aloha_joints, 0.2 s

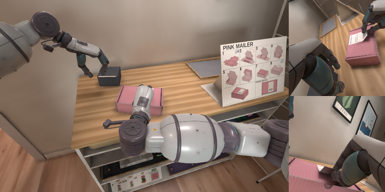R joints 92 26 -91 122 -25 -106 99, 705 39 92, 77 -3 -64, 61 -26 74, 0, tips 22 48 152, 25 64 154, 9 55 79. L joints 102 58 -64 92 102 -66 -35, 787 273 158, 7 -5 -100, -44 89 -8, 35, tips 21 -30 153, 30 -86 154, 6 -86 154. Torso joints 411. Base. Head 4 41. Camera 229 6 511, 75 5 -66, 7 -100 0
[1.787, 1.004, -1.115, 1.613, 1.783, -1.146, -0.607, 0.30, 0.021, -0.030, 0.153, 0.030, -0.086, 0.154, 0.006, -0.086, 0.154, 1.597, 0.448, -1.582, 2.125, -0.431, -1.857, 1.729, 0.00, 0.022, 0.048, 0.152, 0.025, 0.064, 0.154, 0.009, 0.055, 0.079, 0.411, 0.000, 0.000, 0.000, 0.071, 0.715]

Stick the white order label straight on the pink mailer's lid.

[1.782, 0.942, -1.138, 1.640, 1.744, -1.110, -0.527, 0.30, 0.022, -0.030, 0.153, 0.030, -0.086, 0.154, 0.006, -0.086, 0.154, 1.598, 0.448, -1.580, 2.126, -0.428, -1.856, 1.728, 0.00, 0.024, 0.056, 0.150, 0.026, 0.056, 0.152, 0.009, 0.055, 0.079, 0.411, 0.000, 0.000, 0.000, 0.073, 0.715]
